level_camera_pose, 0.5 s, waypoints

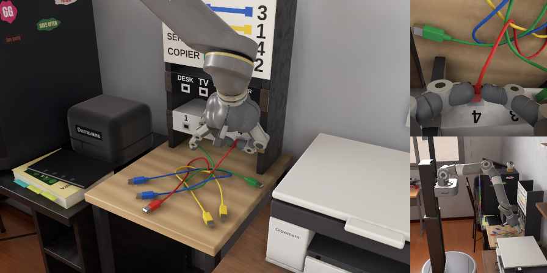R 71 413 809, 9 87 48, -92 -11 38, 7, tips 0 -17 158, 30 94 177, 0 13 161, -30 95 176. Camera 495, 0 44 90, 100 0 0
R518603452509587548408489538007t500500500i500500500m500500500r500500500

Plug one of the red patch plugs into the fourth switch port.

R519603456509587548408489538000t500514491m500478486
